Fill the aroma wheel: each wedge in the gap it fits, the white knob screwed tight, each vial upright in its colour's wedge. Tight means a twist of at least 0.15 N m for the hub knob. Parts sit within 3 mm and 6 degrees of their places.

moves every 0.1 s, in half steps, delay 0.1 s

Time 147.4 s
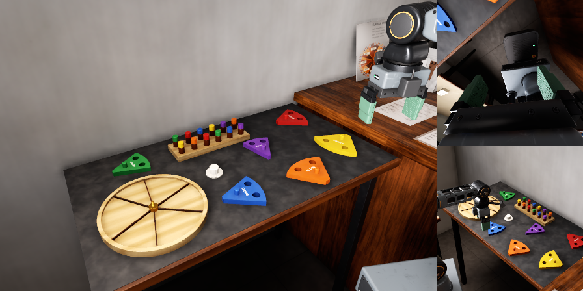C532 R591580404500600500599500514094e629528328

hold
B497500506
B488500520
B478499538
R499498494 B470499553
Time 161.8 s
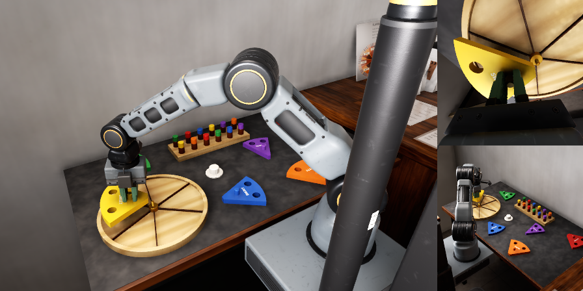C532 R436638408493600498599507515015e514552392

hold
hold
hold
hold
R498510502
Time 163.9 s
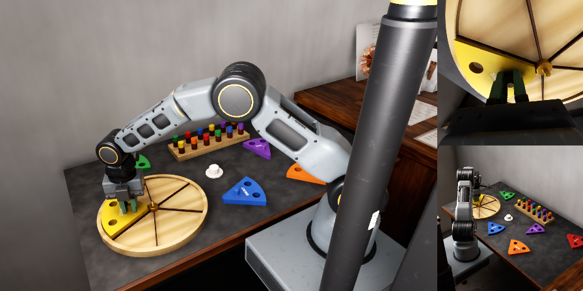C532 R435647408499600500599501515015e508558392

hold
hold
hold
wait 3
R500484500
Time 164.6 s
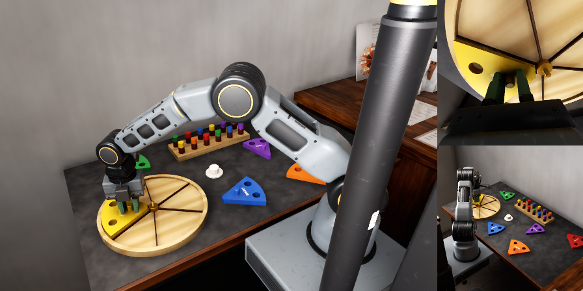C532 R435647408499600500599501515025e508558392

R502468502
R510456512
R523456524500500500508
R544470545
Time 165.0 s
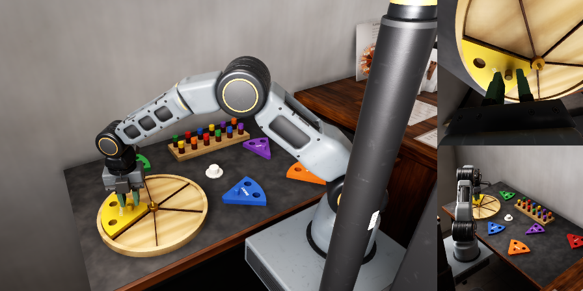C532 R436640409499600500599501515025e510555392

R563488564502498500500
R574498576504498501500
R575498578504500501500
R575498578504500499500
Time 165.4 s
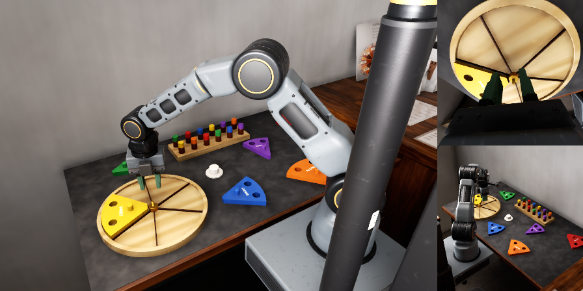C532 R450637423499600502599501516033e519548396

R577500578504500499500
R577500578504500501500
R577500578504500501500
R575500578504500499500
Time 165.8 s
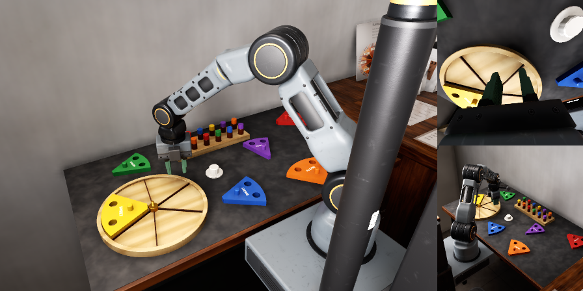C532 R466637441498600504599501516033e528543401

R575500578504500499500
R577498578
R577498580504500501500
R575500580
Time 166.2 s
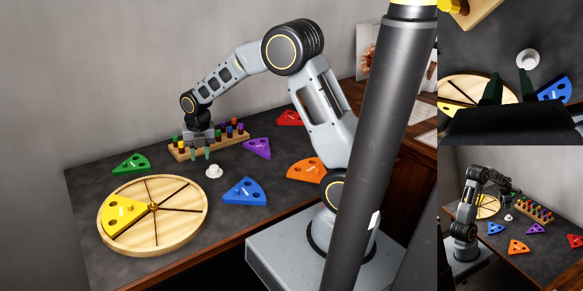C532 R483637458498600507599501516033e535541407

R575500578504500499500
R575500578506500499500
R575500578
R575500580504498501500
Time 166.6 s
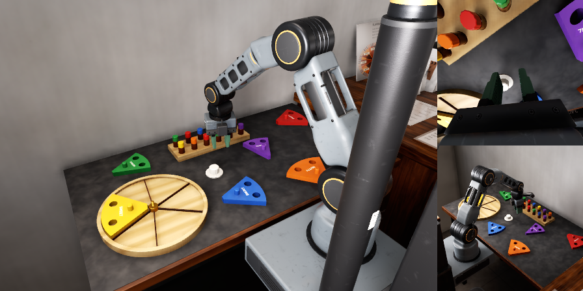C532 R499637475498600510599500516033e542541413

R575500580504498501500
R575498578504500501500
R575500578504500501500
R575500580504500499500
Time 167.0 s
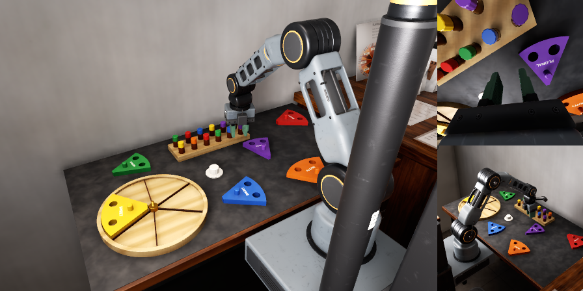C532 R516637492497599512598501517033e548543420

R577500580504500499500
R577500578506500501500
R575500578
R575500580504500501500
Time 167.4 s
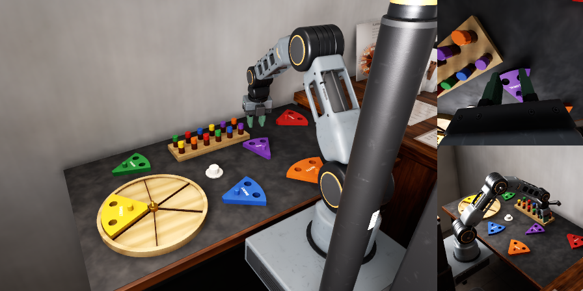C532 R532637509497599515598501518033e553548429

R575500580504500499500
R575500580504500499500
R575500580504500501500
R575500580506500501500
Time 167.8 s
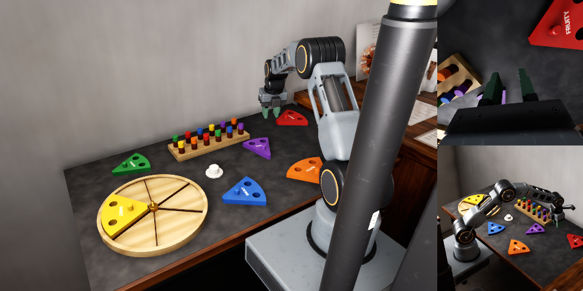C532 R549637527497599517598500518033e560556438

R576502576
R565508566504500501500
R552514556
R531518535
